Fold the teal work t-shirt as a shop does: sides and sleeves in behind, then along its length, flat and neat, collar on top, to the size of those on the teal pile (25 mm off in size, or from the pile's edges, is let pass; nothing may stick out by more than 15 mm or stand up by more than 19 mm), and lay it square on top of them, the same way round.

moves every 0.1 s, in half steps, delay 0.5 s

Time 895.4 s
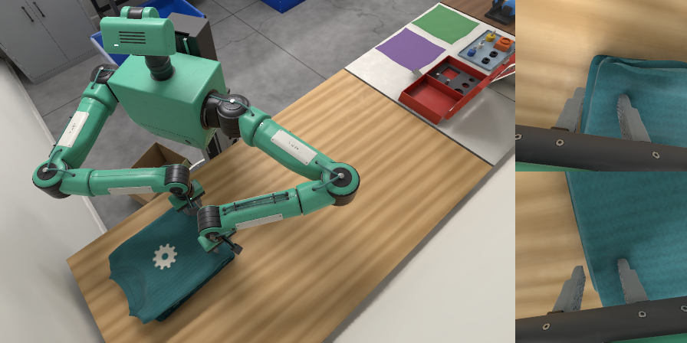C559 R420751364498600498422498437037e328692368 L448752329498600499422498437037e538687352

R494500500500500500496 L494500500502500498492
R494500498 L494500500
R494500498500500498494 L494502500500500500496
R494500498 L494502498500500500500
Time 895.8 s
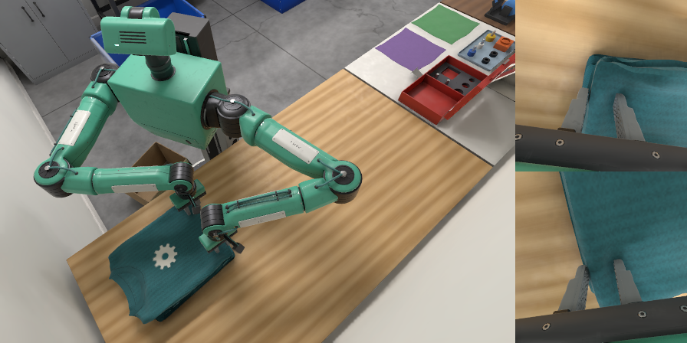C559 R419751364492600494423491437025e331689367 L448752329494600496423493437028e540688354

R492502498500500500495 L494500498500500498493
R492500498502500500500 L494500498
R490500497502500500495 L494500498500500500497
R490502497 L494500498502500500500
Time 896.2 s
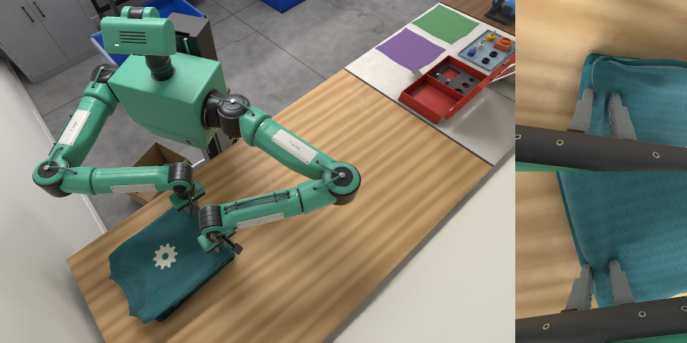C559 R418751363493600494423491437016e330689367 L447752328495600496423494437017e539688353

R492502498500500498495 L494502498
R494502500500500498495 L494500500
R494502502
R496500502
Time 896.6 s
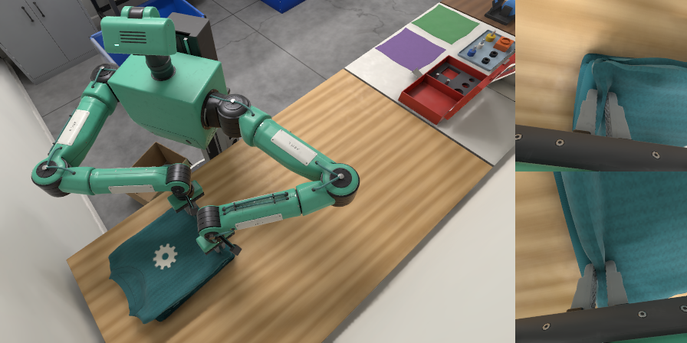C559 R418751363494600495423492437009e329689368 L446752328495600496423494437009e538688352

L498502502
hold
L498500502
hold
